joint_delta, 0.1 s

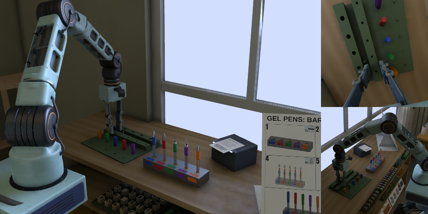R joints -32 41 -18 90 15 51 107, 546 179 50, 0 0 -100, -99 15 0, 32. Torso joints 284. Camera -509 -759 644, 78 52 -34, 56 -83 -1

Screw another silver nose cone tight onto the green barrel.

R501506502503502491498500
